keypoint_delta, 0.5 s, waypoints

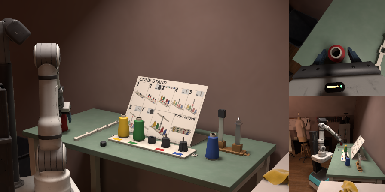R -418 595 1997, 2 80 61, 100 0 -4, 70. Base. Camera 655, 0 23 97, 100 -1 0

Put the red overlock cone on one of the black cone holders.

R500499500542501498457501501 B500500500
